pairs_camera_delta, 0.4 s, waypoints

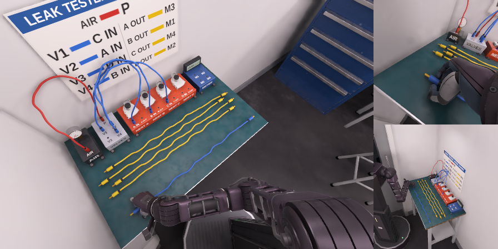R -184 323 644, -33 68 66, -73 -63 29, 10, tips 14 24 90, 14 56 91, 5 37 62, -8 33 55, -18 33 50. Base. Camera 1525, 4 -45 -89

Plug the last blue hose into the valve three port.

position x=+0 y=+1 z=+3 grip=-6 thumb thumb_x=+0 thumb_y=+4 thumb_z=+0 index index_x=+0 index_y=-5 index_z=+0 middle middle_x=+0 middle_y=+0 middle_z=-1 ring ring_x=+0 ring_y=+0 ring_z=+0 little little_x=+0 little_y=-1 little_z=-1
